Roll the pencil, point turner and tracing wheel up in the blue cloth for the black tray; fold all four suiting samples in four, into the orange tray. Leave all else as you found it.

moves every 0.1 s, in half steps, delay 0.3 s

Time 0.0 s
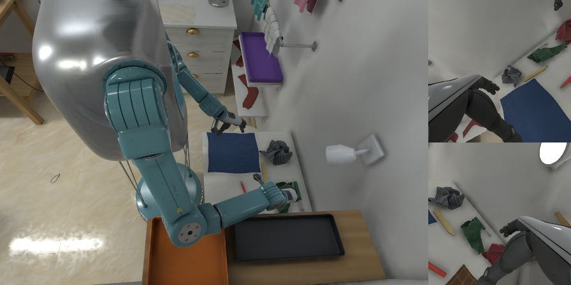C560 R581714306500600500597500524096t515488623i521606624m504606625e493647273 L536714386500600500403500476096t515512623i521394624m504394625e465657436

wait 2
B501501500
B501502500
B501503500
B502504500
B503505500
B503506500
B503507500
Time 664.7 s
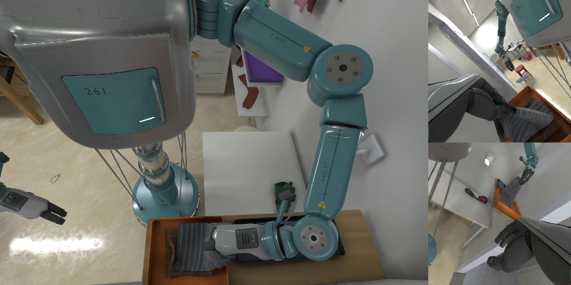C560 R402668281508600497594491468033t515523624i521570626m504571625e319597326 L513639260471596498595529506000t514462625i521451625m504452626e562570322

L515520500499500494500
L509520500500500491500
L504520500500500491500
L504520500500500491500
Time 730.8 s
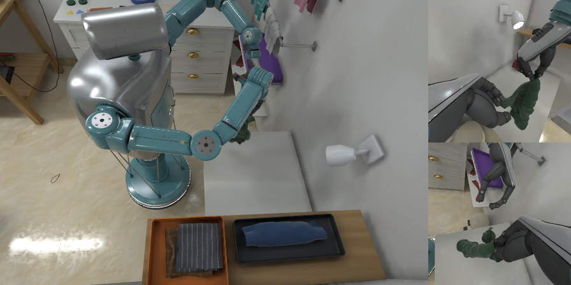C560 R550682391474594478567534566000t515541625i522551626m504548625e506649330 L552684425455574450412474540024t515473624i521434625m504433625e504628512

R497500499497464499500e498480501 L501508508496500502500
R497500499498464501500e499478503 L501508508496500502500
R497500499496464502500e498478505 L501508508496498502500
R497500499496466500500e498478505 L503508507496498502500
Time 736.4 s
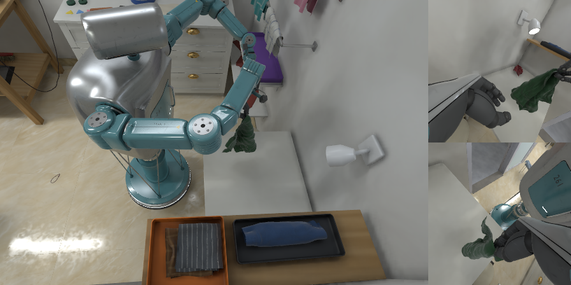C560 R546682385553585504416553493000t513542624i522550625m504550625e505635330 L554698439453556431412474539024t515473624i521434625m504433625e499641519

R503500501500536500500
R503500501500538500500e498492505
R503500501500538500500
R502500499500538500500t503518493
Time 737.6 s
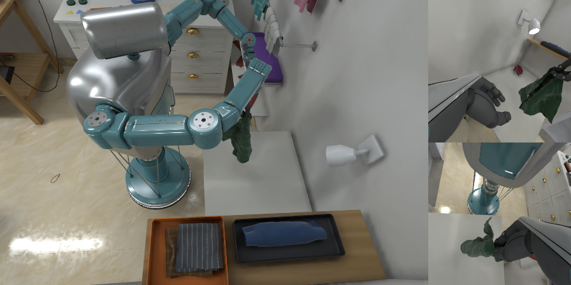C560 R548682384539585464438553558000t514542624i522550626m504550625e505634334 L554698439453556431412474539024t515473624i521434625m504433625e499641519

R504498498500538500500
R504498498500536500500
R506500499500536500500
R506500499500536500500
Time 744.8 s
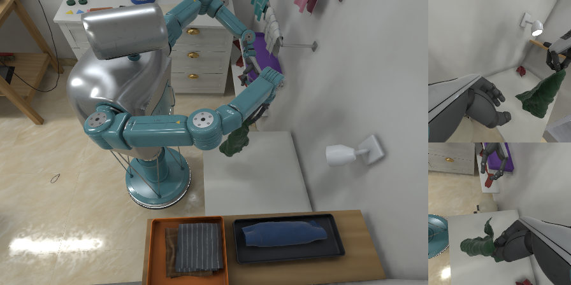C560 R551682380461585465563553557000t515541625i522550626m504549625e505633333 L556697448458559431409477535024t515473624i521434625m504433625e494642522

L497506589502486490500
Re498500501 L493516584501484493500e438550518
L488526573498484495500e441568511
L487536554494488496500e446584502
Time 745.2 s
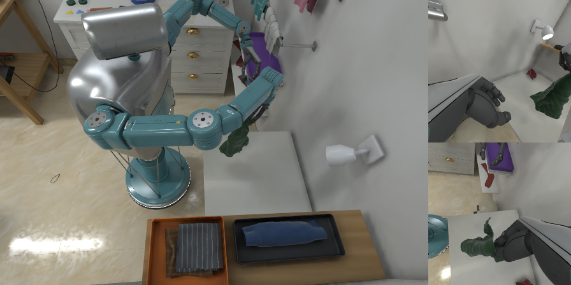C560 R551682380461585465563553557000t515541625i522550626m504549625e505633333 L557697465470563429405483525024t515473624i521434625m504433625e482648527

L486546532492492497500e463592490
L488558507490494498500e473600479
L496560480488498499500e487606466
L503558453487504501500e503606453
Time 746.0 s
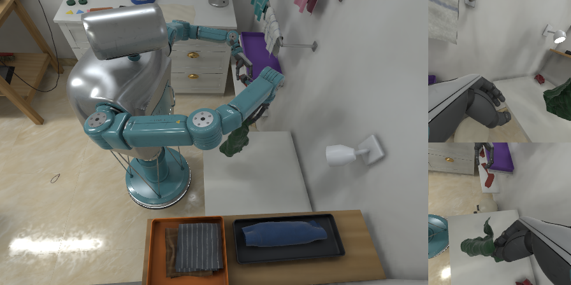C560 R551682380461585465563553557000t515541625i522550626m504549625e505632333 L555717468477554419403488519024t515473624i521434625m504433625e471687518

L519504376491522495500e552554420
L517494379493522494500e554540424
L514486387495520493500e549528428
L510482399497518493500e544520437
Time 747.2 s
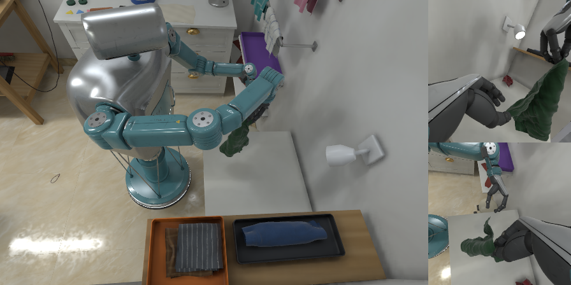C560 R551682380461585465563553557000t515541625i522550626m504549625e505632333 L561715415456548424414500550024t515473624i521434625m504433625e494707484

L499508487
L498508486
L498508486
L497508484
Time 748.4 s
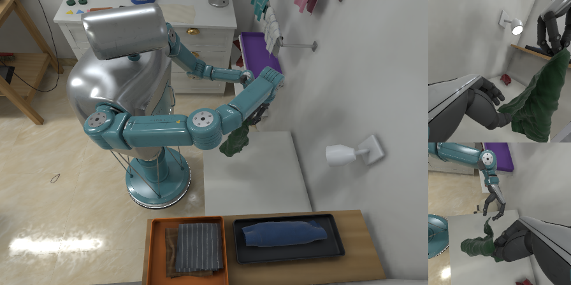C560 R551682380461585465563553557000t515541625i522550626m504549625e505632333 L558721407456548424414500550030t515476624i521431625m504431625e492710480

L489512481
L493506490
hold
hold
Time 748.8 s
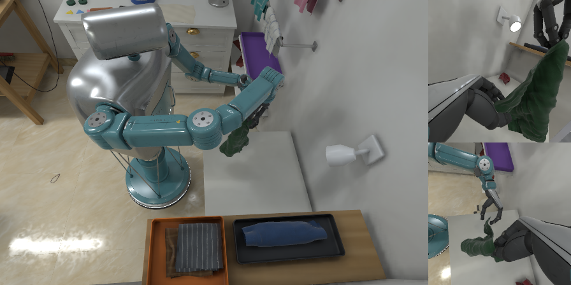C560 R551682380461585465563553557000t515541625i522550626m504549625e505632333 L555723403456548424414500550030t515476624i521431625m504431625e490712478

L500500500
Lt500497500i500503500m500503500
Lt500494500i500505500m500505500
Li500505500m500505500
Lt500495500i500506500m500505500
Lt500496500i500506500m500505500
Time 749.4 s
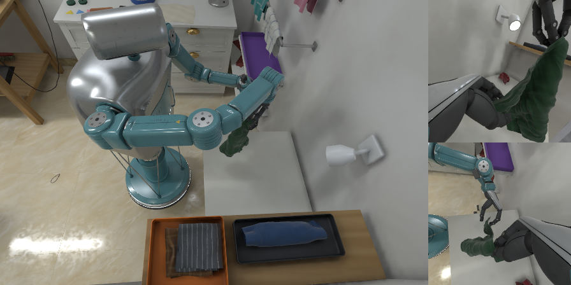C560 R551682380461585465563553557000t515541625i522550626m504549625e505632333 L555724402456548424414500551027t515474624i521432626m504432625e490712478

Lt500496500i500506500m500505500
Lt500496500i500506500m500505500
Lt500496500i500506500m500505500
Lt500496500i500506500m500505500
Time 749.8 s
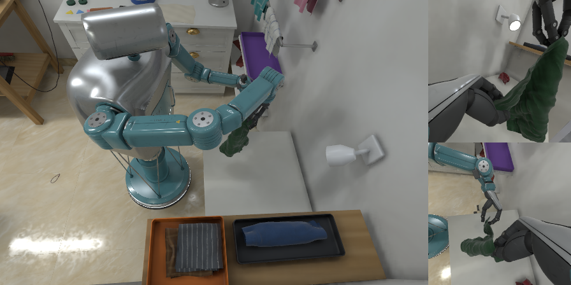C560 R551682380461585465563553557000t515541625i522550626m504549625e505632333 L555724402456548424414500551014t515468624i521439626m504438625e490712478

Lt500496500i500506500m500506500
Lt500495500i500506499m500506500
Lt500495500i500507498m500506500
Lt500495500m500506500
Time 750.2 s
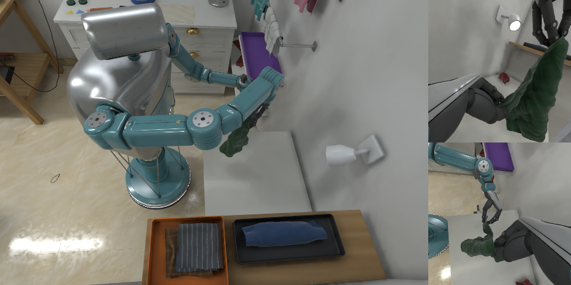C560 R551682380461585465563553557000t515541625i522550626m504549625e505632333 L555724402456548424414500551003t515464624i521446626m504444626e490712478

Lt500493500
Lt500494499i499503499m500502499
Lt501487495i498508497m501504497
Lt502481492i498513495m501507496
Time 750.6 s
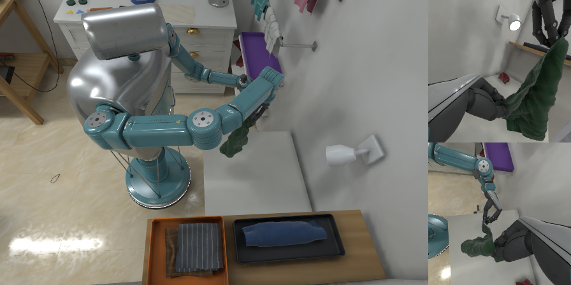C560 R551682380461585465563553557000t515541625i522550626m504549625e505632333 L555724402456548424414500551000t515461625i522450626m504451626e490712478

Lt502479491i498514494
Lt502479492
L502502499
Li500514494
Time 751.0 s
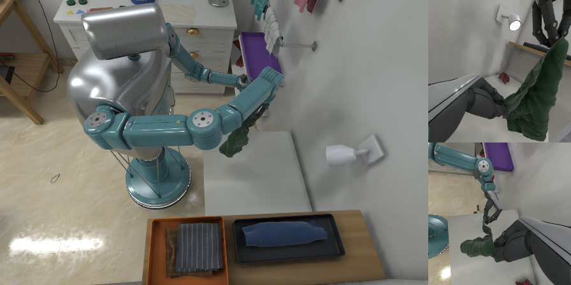C560 R551682380461585465563553557000t515541625i522550626m504549625e505632333 L555724402456548424414500551000t515460625i521450626m504452625e490712478

hold
hold
hold
L502500499
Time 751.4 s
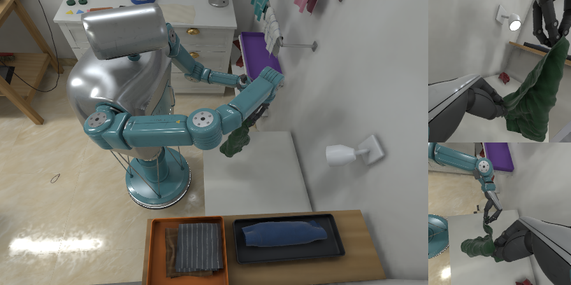C560 R551682380461585465563553557000t515541625i522550626m504549625e505632333 L555724402456548424414500551000t514460625i520450626m504452625e490712478

hold
hold
hold
hold
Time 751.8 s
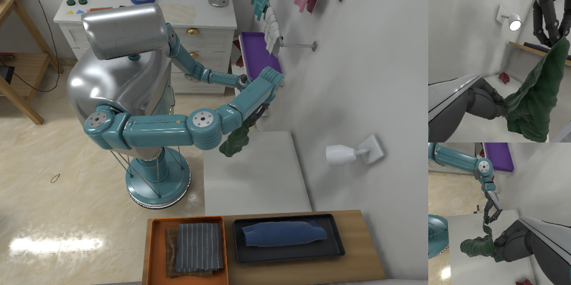C560 R551682380461585465563553557000t515541625i522550626m504549625e505632333 L555724402456548424414500551000t514460625i520450626m504452625e490712478

L501500497
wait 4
R506508499504508494500 L504492514509494496500
R510516498508516488500 L505484526521486493500
R514520496511518484500 L505482531525484491500
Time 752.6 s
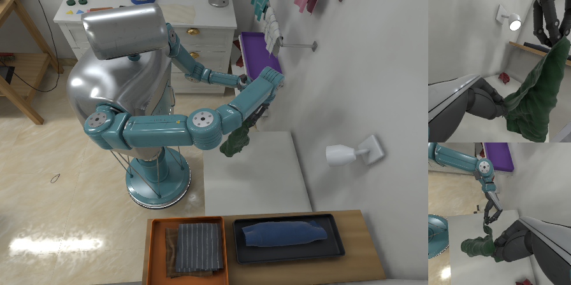C560 R551682380461585465563553557000t515541625i522550626m504549625e505632333 L556724402456548424414500551000t514460625i520450626m504452625e490712478

R514520496511518484500 L504484529525484491500
R514520498511518486500 L507484530525484491500
R513520499511518486500 L507482530525484491500
R512520497511518484500 L504482529524484494500
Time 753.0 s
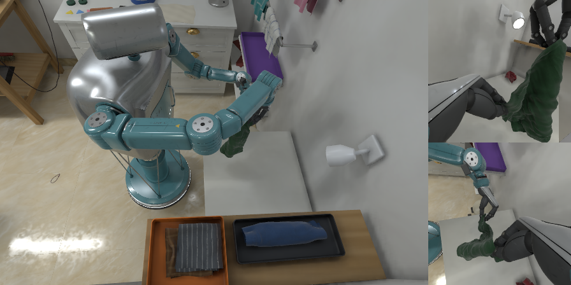C560 R553686380465590474573544552000t515541625i522550626m504548625e504634326 L557721407465561428409498542000t514460625i520450626m504453625e489710484

R514520496511518484500 L504484529524484494500
R514522498511518484500 L506484528525484491500
R514522498511518484500 L506484528525484491500
R512520497511518484500 L506480524525484491500
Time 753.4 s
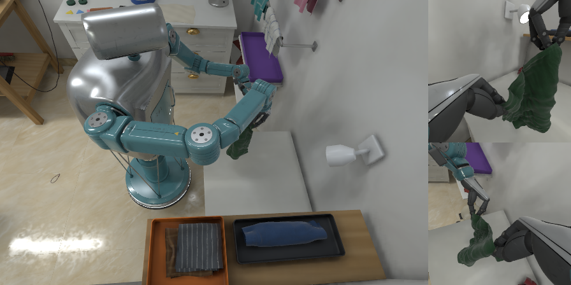C560 R556690380472595485584532545000t515541625i522550626m504548625e503636320 L558718414477574437405497531000t514460625i520450626m504453625e489707490

R513520494511518484500 L506478519525486493500
R514520496511518484500e493504479 L505476515525486493500
R514522496511518486500 L507476516525484491500
R512520497511518484500 L505476517525484491500
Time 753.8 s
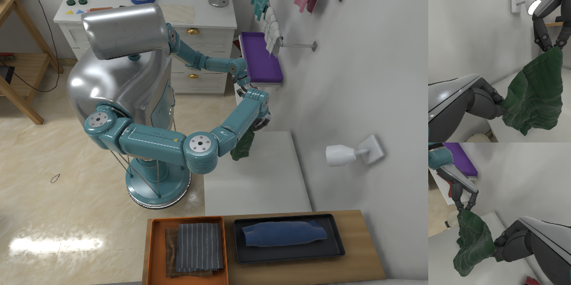C560 R560694380482598496592519535000t515541625i522550626m504548625e502639315 L560715419489586449402498519000t514460625i520450626m504453625e492704492

R513522494511520484500 L505476517523484492500
R514522496511520484500 L506476515523484492500
R514522496511518484500 L506478515525484491500
R512522497511518484500 L506478515525484493500
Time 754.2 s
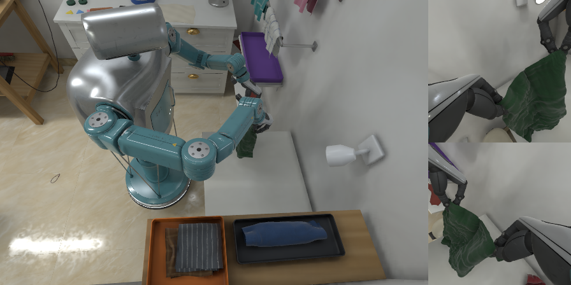C560 R563699380493600505597506524000t515541625i522550626m504548625e501641311 L562710424499594465400502507000t514460625i520450626m504453625e496702491

R512520497510516487500 L505478515524484494500
R508512499505510491500 L504486509515490495500
hold
R500500500 L501500502
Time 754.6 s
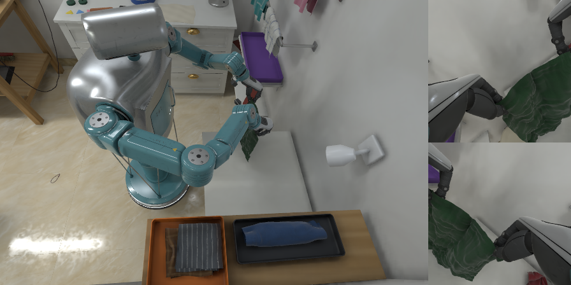C560 R566704379505599513599494510000t515541625i522550626m504548625e500645309 L563706428508598482400507496000t514460625i520450626m504453625e503699488

hold
hold
hold
hold
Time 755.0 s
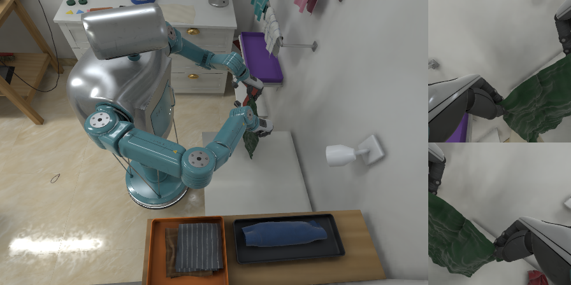C560 R567704379508599514599491507000t515541625i522550626m504548625e500646309 L564704429510599487401509494000t514460625i520450626m504453625e503698487

hold
hold
hold
hold
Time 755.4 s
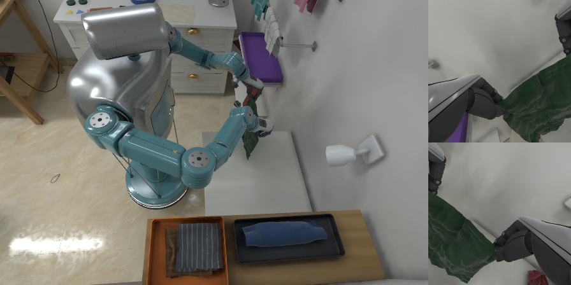C560 R567705379508599514599491507000t515541625i522550626m504548625e500646309 L564704429510599487401509494000t514460625i520450626m504453625e503698487

hold
hold
hold
Re498536495
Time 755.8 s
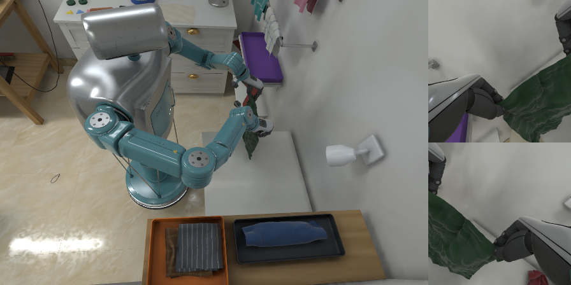C560 R567705379508599514599491507000t515541625i522550626m504548625e500646309 L564704429510599487401509494000t514460625i520450626m504453625e503698487

Re493572494
Re490586498
Re490580507
Re487582515
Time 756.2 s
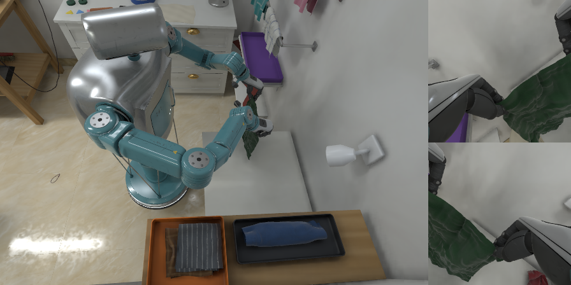C560 R567705380508599514599491507000t515541625i522550626m504548625e500653308 L564705429510599487401509494000t514460625i520450626m504453625e503698487

Re486582522
Re482580530
Re481576537
Re480570544
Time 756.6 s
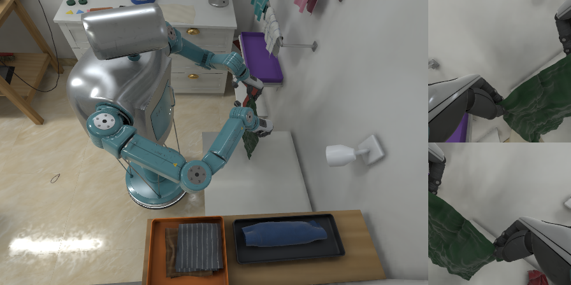C560 R567704379508599514599491507000t515541625i522550626m504548625e497670311 L564704429510599487401509494000t514460625i520450626m504453625e503698487

Re481566550
Re479562557
Re477556562
Re476548570
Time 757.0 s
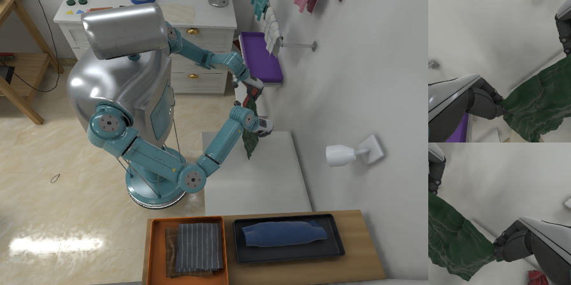C560 R567704379508599514599491507000t515541625i522550626m504548625e493686320 L564704429510599487401509494000t514460625i520450626m504453625e503698487

R500500500500502500500e477540571
Re485524550
hold
hold
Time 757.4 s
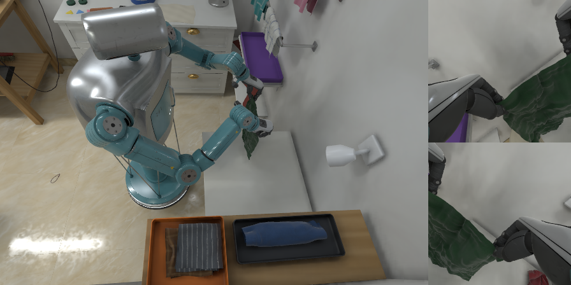C560 R567704379508599515599491507000t515541625i522550626m504548625e488696334 L564704429510599487401509494000t514460625i520450626m504453625e503698487

hold
hold
R520522496499500503500e509488485 L519522498500500504500
R535542489501500506500e516478471 L533544496499500507500
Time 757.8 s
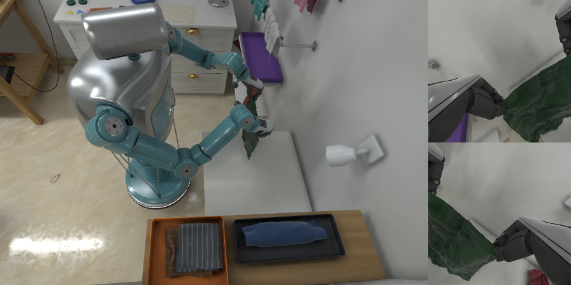C560 R567705379507599515599491506000t515541625i522550626m504548625e487697336 L564704429510599487401509494000t514460625i520450626m504453625e503698487

R522544490500500500500e505490463 L520544496500500500500
R496532495501500493500e488508462 L497534497500500491500
R480528500501500488500e479518461 L482526499501500487500
R478526501501500488500 L478526499500500489500
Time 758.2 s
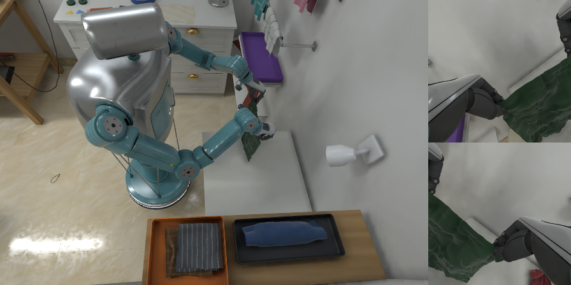C560 R571712378507599514599492507000t515541625i522550626m504548625e489694331 L568712428508599487400508494000t514460625i520450626m504453625e503699486

R478524499501500488500 L476524500500500489500
R471520498502500490500 L471520498500500489500
R466518497500500491500 L468516497502500490500
R466518497500500491500 L468516497500500491500
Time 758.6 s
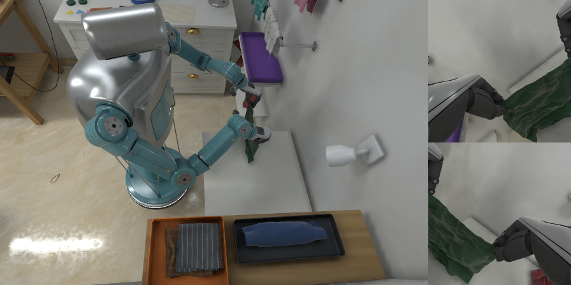C560 R567717378514598515599485506000t515541625i522550626m504548625e484699325 L564717428516598487401515494000t514460625i520450626m504453625e496703490

R463520496500500491500 L462520499501500493500
R457522497501500493500 L455524498501500493500
R453522497499500494500 L453524497501500493500
R454524499499500494500 L453524497499500494500
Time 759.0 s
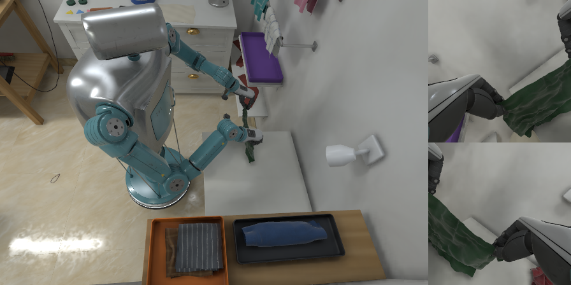C560 R560720377520597516597478506000t515541625i522550626m504548625e476705322 L557720428522597488403522494000t514460625i520450626m504453625e489705492

R452524499499500494500 L451524498500500496500
R450524496500500496500e446526491 L451522498500500496500
R450522496500500496500 L450522496500500496500
R450522496500500496500 L450522496500500496500
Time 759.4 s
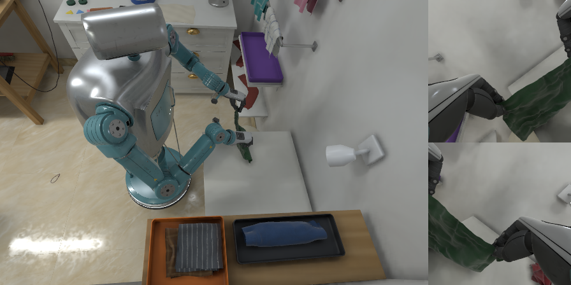C560 R550725377525596515596473506000t515541625i522550626m504548625e466711319 L547725427527596488404526494000t514460625i520450626m504453625e480708495

R451522498500500496500 L450522496500500496500e461502511
R448524497500500496500 L450522496500500496500e461502511
R446528497 L448528497e458502510
R446532496 L444532496e458502508
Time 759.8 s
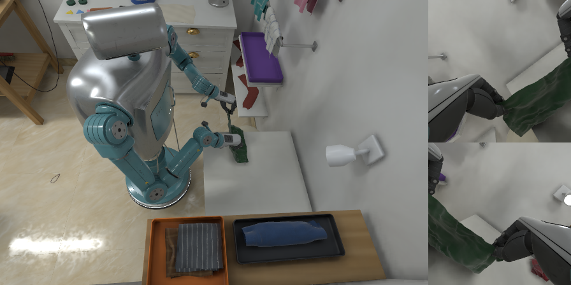C560 R540730376529595516595470506000t515541625i522550626m504548625e454715316 L537730426530595488405530494000t514460625i520450626m504453625e471709497

R446532496 L444532496
R446532497501500502500 L446532497
R461532500500500509500 L462532497501500506500
R478532499498500516500 L478532499500500515500
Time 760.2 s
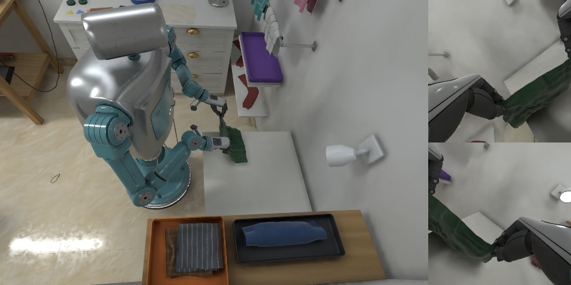C560 R527737375530594516595469506000t515541625i522550626m504548625e443717313 L524737425531594488405531494000t514460625i520450626m504453625e462709499

R488532499499500518500 L488534499500500520500
R491530500499500518500 L489532500499500518500
R494518501499500512500 L494518501499500512500
R497506499 L498506501
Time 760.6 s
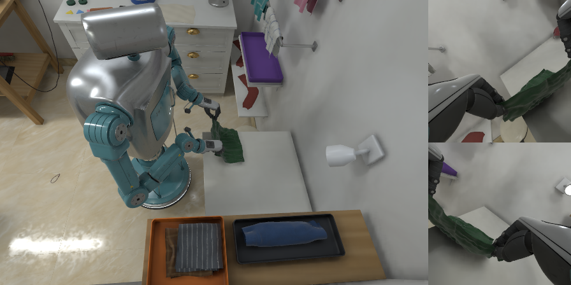C560 R522743375521596515597478506000t515541625i522550626m504548625e439718313 L519743425523597488403523494000t514460625i520450626m504453625e458709498

hold
hold
R503500501501500502500 L502500499
R518502501501500506500 L515502500501500506500
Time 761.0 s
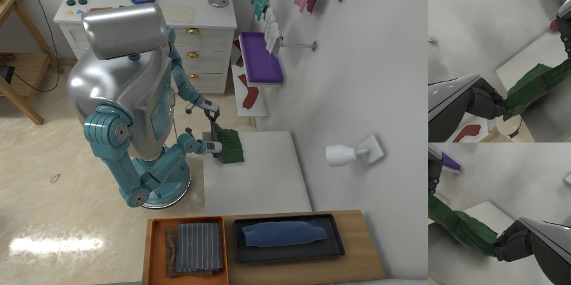C560 R521745374516598515598483507000t515541625i522550626m504548625e440718313 L518745425518598487402518494000t514460625i520450626m504453625e459709498

R531504502500500511500 L529504502499500512500
R536504502499500513500 L534504503499500513500
R531504502499500512500 L529504502499500513500e534498498
R527504501499500512500 L525504502499500512500e531498497
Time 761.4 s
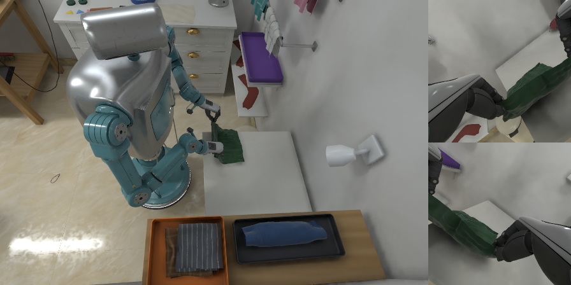C560 R524746375512598515599487506000t515541625i522550626m504548625e444718315 L521746425514598487401513494000t514460625i520450626m504453625e461710498

R529506502499500513500 L525506502499500512500e529498496
R536510502499500518500 L531510502499500518500
R540514502500500524500 L538514503498500525500
R543518503497500528500 L540518502500500529500
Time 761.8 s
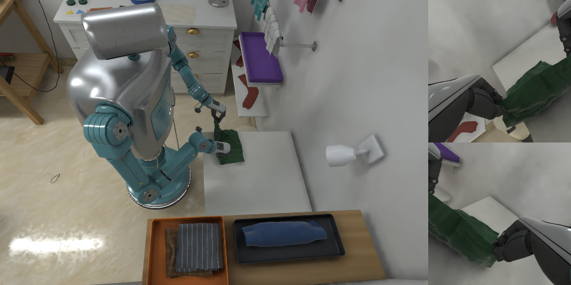C560 R530747375503599514600496507000t515541625i522550626m504548625e452717317 L526747426505599486400504494000t514460625i520450626m504453625e468710497

R543520503497500528500 L540520502500500529500
R543522503499500527500 L538522503499500527500
R542524501500500524500 L538524503497500523500
R542526501499500522500 L538526503497500523500
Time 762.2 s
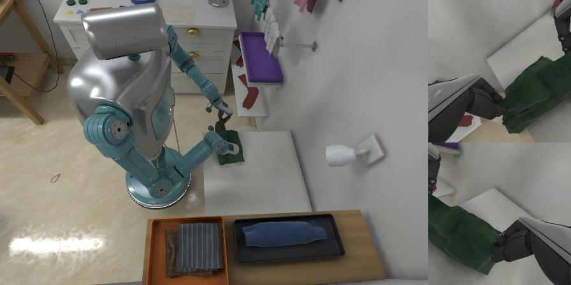C560 R538751376484598513599515507000t515542625i522550626m504548625e465713323 L534751426486598486401485494000t514460625i520450626m504453625e477710493

R540526502499500522500 L537526504497500523500
R537524504497500519500e552462529 L534524503498500521500
R532522503498500516500e549460522 L529522502500500515500
R529522500499500513500e546456521 L527522501499500513500
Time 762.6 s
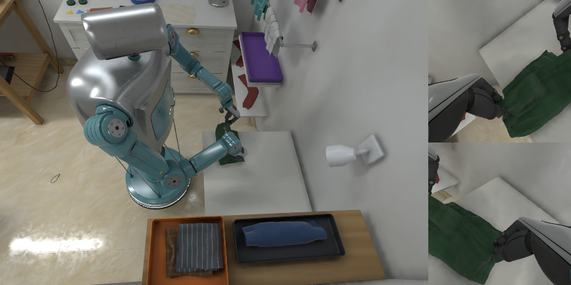C560 R546756376467593512594533507000t515542625i522551626m504548625e477706331 L541756427469594484406467494000t514460625i520450626m504453625e485709489

R529522500499502512500e544454526 L524522500499500512500
R525520502500500509500e537458530 L521518502500500509500
R521518502501500506500e530466528 L516516502501500506500
R518514501500500504500e524468529 L514514502500500504500
